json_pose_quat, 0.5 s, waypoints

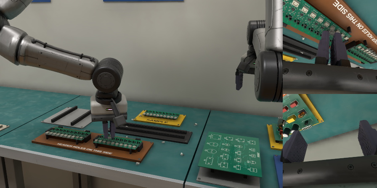R 215 -238 953, 13 -4 -99, 26 97 0, 94. L -51 152 857, 16 9 -98, -49 87 0, 7. Base. Camera -724 -172 1186, 91 31 -28, 32 -95 0
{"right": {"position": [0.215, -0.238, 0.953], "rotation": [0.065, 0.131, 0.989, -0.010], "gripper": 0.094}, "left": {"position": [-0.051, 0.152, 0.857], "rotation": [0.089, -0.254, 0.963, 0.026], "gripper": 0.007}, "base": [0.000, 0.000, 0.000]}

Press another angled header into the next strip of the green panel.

{"right": {"position": [0.215, -0.239, 0.953], "rotation": [0.065, 0.130, 0.989, -0.009]}, "left": {"position": [-0.045, 0.250, 0.847], "rotation": [0.003, 0.006, 1.000, 0.000], "gripper": 0.005}}
